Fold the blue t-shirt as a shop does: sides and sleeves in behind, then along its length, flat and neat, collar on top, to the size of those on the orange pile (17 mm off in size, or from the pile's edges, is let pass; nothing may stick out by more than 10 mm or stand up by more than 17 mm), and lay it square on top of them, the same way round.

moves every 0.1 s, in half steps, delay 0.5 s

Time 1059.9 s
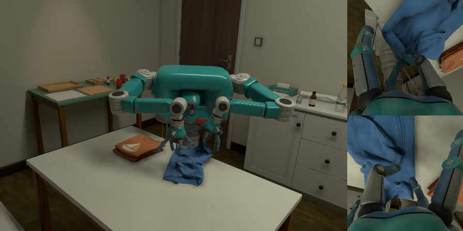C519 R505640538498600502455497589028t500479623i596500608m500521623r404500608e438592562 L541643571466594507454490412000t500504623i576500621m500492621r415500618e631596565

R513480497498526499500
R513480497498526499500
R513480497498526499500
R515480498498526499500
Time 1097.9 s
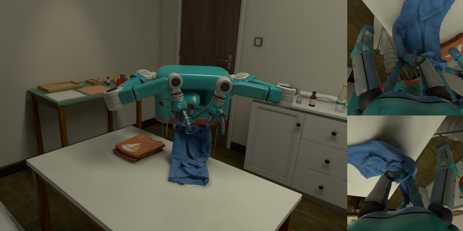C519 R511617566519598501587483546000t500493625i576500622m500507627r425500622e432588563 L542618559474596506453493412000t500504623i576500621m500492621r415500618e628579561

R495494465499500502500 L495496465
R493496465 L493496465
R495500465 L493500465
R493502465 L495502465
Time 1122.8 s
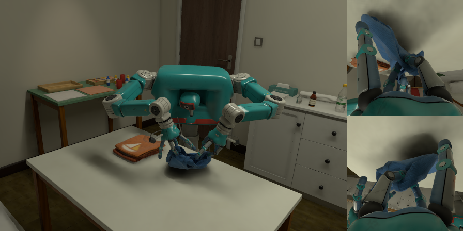C519 R506632519537593497513498599002t500496622i579500621m500512622r424500622e431598565 L536633516457590506566536434002t500503623i583500619m500487622r425500622e616591558

R503476519496494501500 L501476519494514500500
R503476519498494501500 L501476519494512500500
R505476520498494499500 L503476519494512500500
R502476521498494499500 L503476519494512500500
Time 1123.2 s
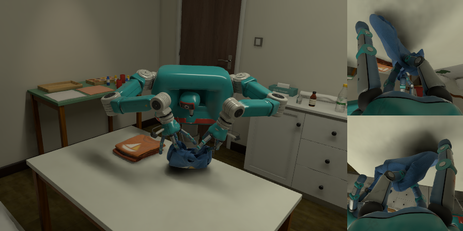C519 R507628521537593496508501600002t500496622i579500621m500512622r424500622e429595565 L537629519457590506561534428002t500503623i583500619m500488622r425500622e619588559

R500478521498494501500 L501476519493512502500
R501478517498494501500 L501478519493512502500
R503478518 L501478517494512500500
R503478518 L500476516494512500500
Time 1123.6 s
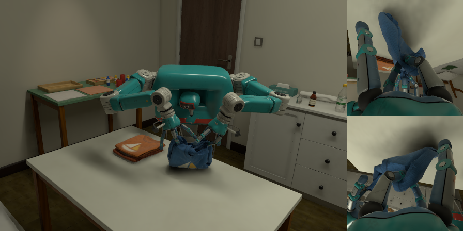C519 R507623526537593496503503600002t500496622i579500621m500512622r424500622e428593565 L537624523457590505552530420002t500503623i583500619m500488622r425500622e621587559

R501478517 L499476518496510501500
R501478519 L501478519496510501500
R503478519 L503480518496510501500
R503478518 L501478517496510501500
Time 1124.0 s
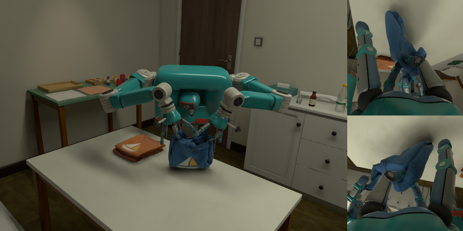C519 R508619530537593496499505600002t500496622i579500621m500512622r424500622e427591565 L537620527456590505544526414002t500503623i583500619m500488622r425500622e623585560

R501478517 L501478517496510501500
R501478517 L500478516496510499500
R502480515 L500478515496510499500
R502480515 L500478515494510500500
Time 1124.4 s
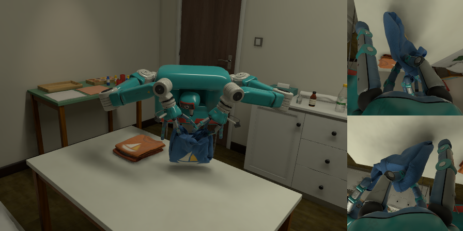C519 R508615533537593496498505600002t500496622i579500621m500512622r424500622e426589565 L537615530456590504537523410002t500503623i583500619m500488622r425500622e624583560

R501478513 L503478513496510501500
R501478513 L503478513496508501500
R501478511 L501478511
R501478511 L501480511
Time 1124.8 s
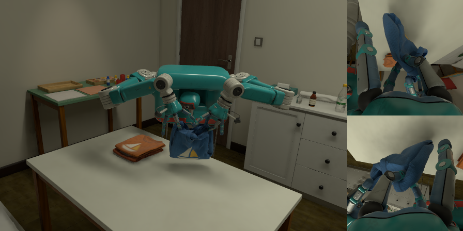C519 R509611536537593496498505600002t500496622i579500621m500512622r424500622e426587565 L538612533456590505531520407002t500503623i583500619m500488622r425500622e625581560

R501478511 L501478511
R501478511 L499478510
R502480509 L500478508
R502480507 L502480509
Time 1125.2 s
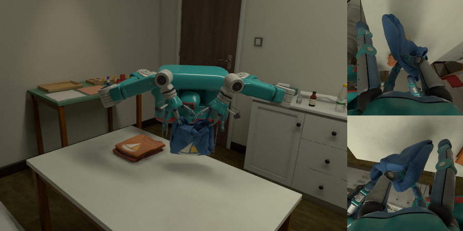C519 R509607539537593496498505600002t500496622i579500621m500512622r424500622e426585565 L538607536456590505523516404002t500503623i583500619m500488622r425500622e626579561

R502482507 L502484507
R500484506 L500486506
R501488504 L499486504
R499490502 L499490504
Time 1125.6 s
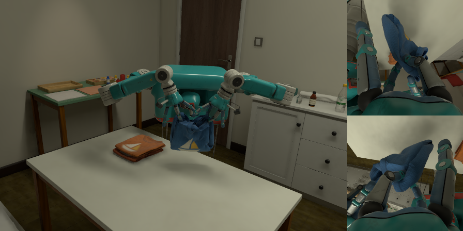C519 R509602541537593496498505600002t500496622i579500621m500512622r424500622e427583565 L538603538456590504523516404002t500503623i583500619m500488622r425500622e626576561

L501494502
L501496502
hold
hold
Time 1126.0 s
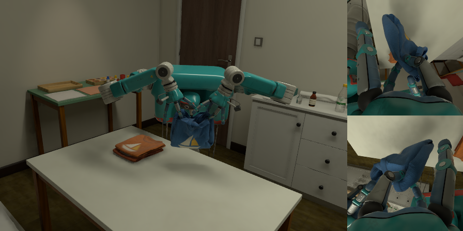C519 R509599542537593496498505600002t500496622i579500621m500512622r424500622e427581564 L539600539456590504523516404002t500503623i583500619m500488622r425500622e626575561

hold
hold
hold
hold
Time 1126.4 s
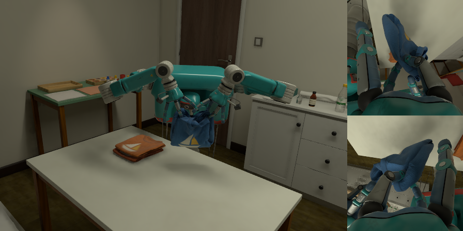C519 R509598542537593496498505600002t500496622i579500621m500512622r424500622e427580564 L539599540456590504523516404002t500503623i583500619m500488622r425500622e626574561

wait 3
B500500499
B499500493
B498500483
B497500470
R498496506 L497496503 B496499459
B495498450
B494496441
R498498499 B493494433
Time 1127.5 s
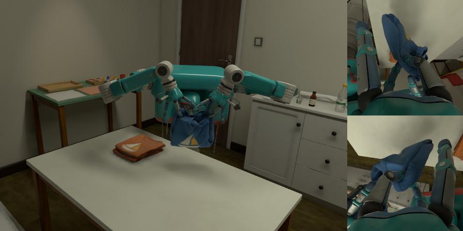C519 R509598542537593496499505600002t500496622i579500621m500512622r424500622e427580565 L538599539456590505523516404002t500503623i583500619m500488622r425500622e626574561

L499496502500502500500 B493492427
B492490420
B492488419
L499498502 B491485416
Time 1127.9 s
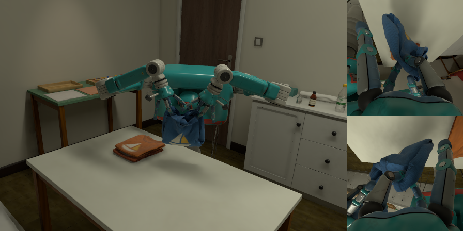C519 R497598548536593491512505599002t500496623i579500621m500512622r424500622e420580578 L525599541457590510510516402002t500503623i583500619m500488622r425500622e617574552

R499496502 B490482420
R499498502500502500500 B490479423
B491477426
B491474434
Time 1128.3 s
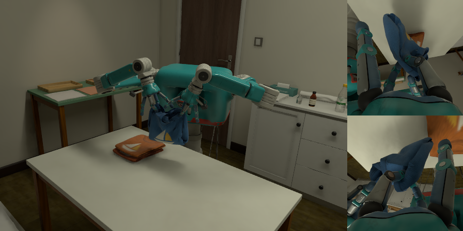C519 R480598558533593484532505595002t500496623i579500621m500512622r424500622e411580603 L506599546461590519489516402001t500503623i583500619m500488622r425500622e599574538

B492471446
B492469455
L500498500 B493467470
R504496499 B494466476
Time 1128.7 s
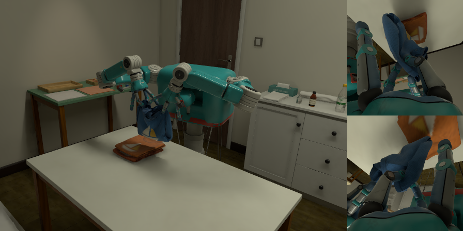C519 R464598573529593477552505585002t500496623i579500621m500512622r424500622e406580631 L487598555466590527468516407002t500503623i583500619m500488622r425500622e576574527

hold
hold
L504496501
L504496501
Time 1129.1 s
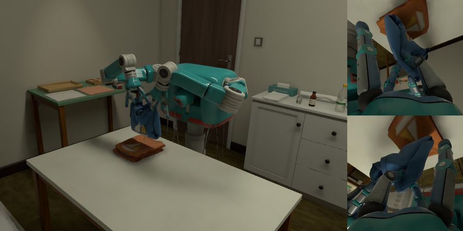C519 R456598582526593473563505578002t500496623i579500621m500512622r424500622e406580651 L476599561470590531456516412001t500503623i583500619m500488622r425500622e558574522

R502498501
hold
R503496503498498499500
R501496502
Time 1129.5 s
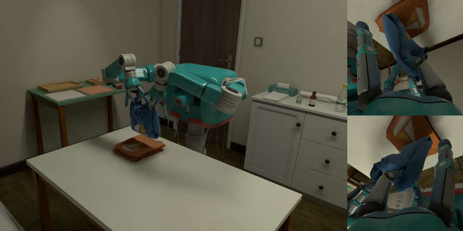C519 R455598584525593473565505576002t500496623i579500621m500512622r424500622e408580655 L475599563470590532454516413001t500503623i583500619m500488622r425500622e555574522

R499498502500500500500
hold
R502496501500500500500 B500500500
hold
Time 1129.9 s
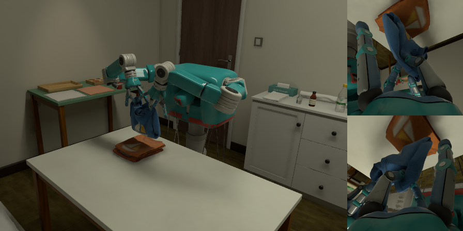C519 R455598585525593472565505576002t500496623i579500621m500512622r424500622e408580656 L475599564471590533453516413001t500503623i583500619m500488622r425500622e555574522

hold
hold
R502498501
R502498501 L502498501
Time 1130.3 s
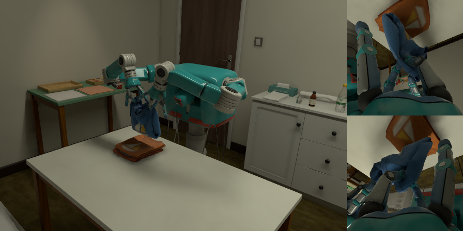C519 R455598585525593472565506576002t500496623i579500621m500512622r424500622e408581657 L475599564471590533453516413001t500503623i583500619m500488622r425500622e554574522

hold
L504496501
hold
hold
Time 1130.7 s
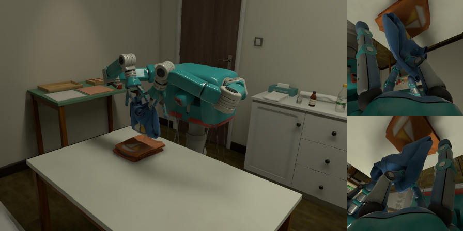C519 R455598586525593472565506576002t500496623i579500621m500512622r424500622e408580657 L475599564471590533453516413001t500503623i583500619m500488622r425500622e554574522

hold
hold
hold
hold
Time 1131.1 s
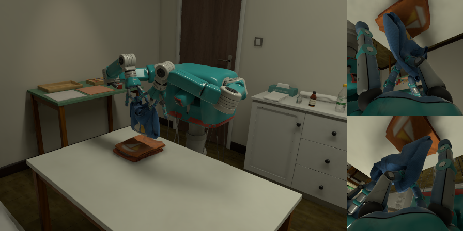C519 R455598585525593472565506576002t500496623i579500621m500512622r424500622e408581657 L475599564471590533453516413001t500503623i583500619m500488622r425500622e554574521

hold
R496498499 L496498499
R490498497500498500500 L490498497500498500500
R487496494 L487498494500496500500
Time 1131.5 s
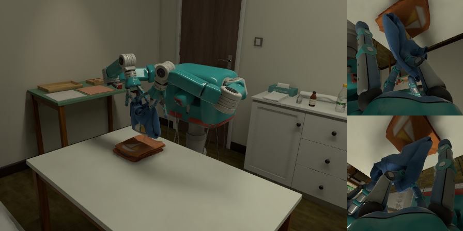C519 R455598585525593472565505576002t500496623i579500621m500512622r424500622e408581657 L475599564471590533453516413001t500503623i583500619m500488622r425500622e554574521

R484496491500496500500 L486496492500496500500
R480496488 L482496491500494500500
R477496487500496500500 L478498488500494500500
R475496485499494502500 L477498485500494500500
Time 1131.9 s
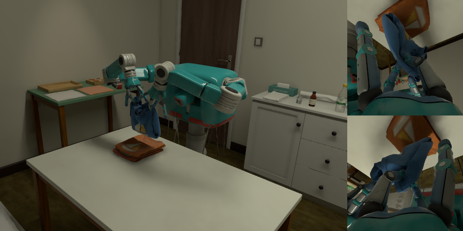C519 R454598585525593472565506576002t500496623i579500621m500512622r424500622e408581656 L474599564471590533453516413001t500503623i583500619m500488622r425500622e554574522

R474496482499492502500 L477496485500492500500
R476498483500494500500 L477498485500492500500
R476498483500494500500 L478498483500492500500
R478496481499494502500 L480498482500492500500
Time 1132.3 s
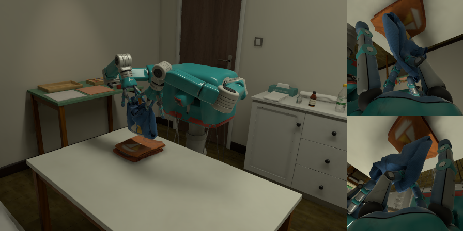C519 R450598583526593473563505578002t500496623i579500621m500512622r424500622e408581656 L470599561470590531457516411001t500503623i583500619m500488622r425500622e552574522

R480496482499496502500 L482498483500494500500
R480498482 L482500483
R479500480 L481500480
R479500478 L481502478
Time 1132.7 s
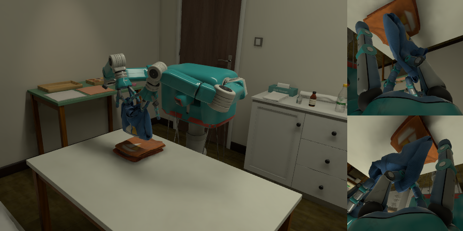C519 R444598579528593474559505581002t500496623i579500621m500512622r424500622e409580655 L465599558468590530462517409002t500503623i583500619m500488622r425500622e549573524

R479502478 L481504478
R479502478 L483506479
R481504478 L483506481
R484506481 L484506481
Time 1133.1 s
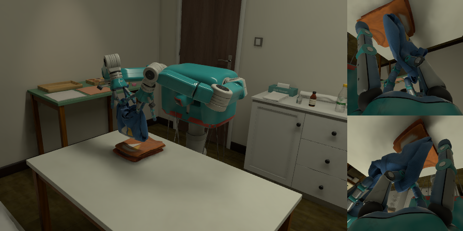C519 R439598574528593475556505582002t500496623i579500621m500512622r424500622e410580652 L460599553468590529465517408002t500503623i583500619m500488622r425500622e546573525

R485506486 L488508484
R489506489 L491508487
R493506490 L493508490
R494506492 L496508493
